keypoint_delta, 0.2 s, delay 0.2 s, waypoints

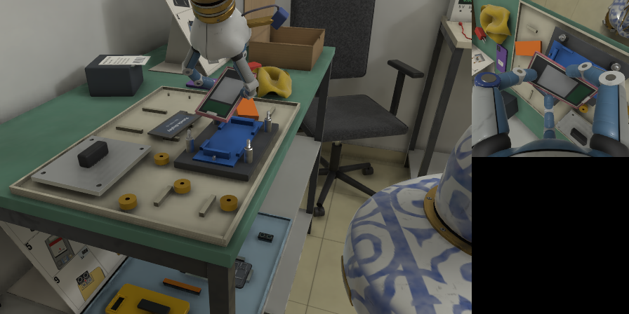R -10 218 632, 13 86 49, -41 50 -76, 54, tips 0 -32 138, 34 15 140, -33 16 140. Base. Camera 1208, 0 51 86, 100 1 0

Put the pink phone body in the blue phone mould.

R500560493492506491517493509t500500500i492499498m508499498 B500500500
